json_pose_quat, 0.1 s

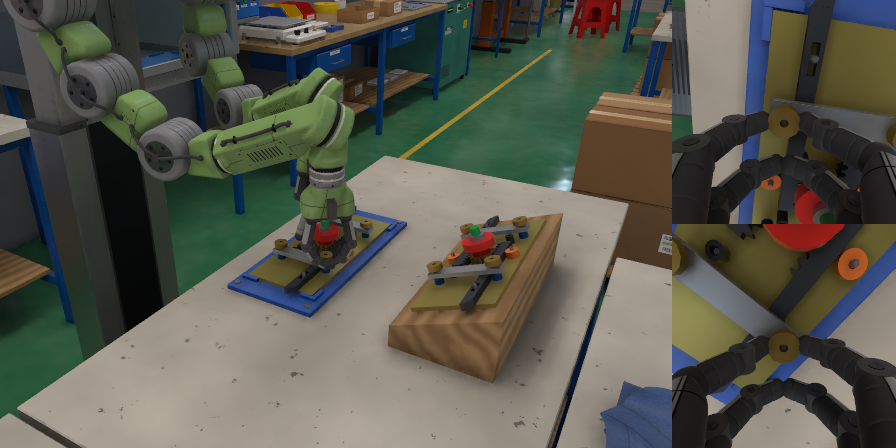R 581 -100 56, 0 0 -100, 76 65 0, 18, tips 19 -17 146, 18 17 146, -18 5 142, -18 -6 143. L 473 56 56, 0 0 -100, 99 11 0, 18, tips 19 17 147, 18 -17 146, -18 -6 143, -18 6 143. Base. Camera 1057 -898 598, -44 77 -45, 87 50 0
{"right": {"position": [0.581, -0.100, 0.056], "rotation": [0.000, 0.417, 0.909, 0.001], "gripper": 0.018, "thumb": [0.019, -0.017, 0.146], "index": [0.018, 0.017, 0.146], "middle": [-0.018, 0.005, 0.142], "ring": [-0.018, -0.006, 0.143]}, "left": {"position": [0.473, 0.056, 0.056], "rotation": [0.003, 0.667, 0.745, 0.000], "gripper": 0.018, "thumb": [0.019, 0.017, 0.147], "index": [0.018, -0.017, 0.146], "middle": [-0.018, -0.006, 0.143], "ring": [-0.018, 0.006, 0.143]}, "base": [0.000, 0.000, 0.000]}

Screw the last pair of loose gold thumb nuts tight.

{"right": {"position": [0.573, -0.104, 0.057], "rotation": [0.000, 0.634, 0.773, 0.000], "gripper": 0.003, "thumb": [0.019, -0.002, 0.140], "index": [0.018, -0.005, 0.138], "middle": [-0.018, -0.004, 0.138], "ring": [-0.018, 0.003, 0.139]}, "left": {"position": [0.463, 0.058, 0.057], "rotation": [-0.002, 0.835, 0.551, 0.000], "gripper": 0.003, "thumb": [0.019, 0.003, 0.142], "index": [0.019, 0.001, 0.139], "middle": [-0.018, 0.001, 0.140], "ring": [-0.018, -0.001, 0.140]}}
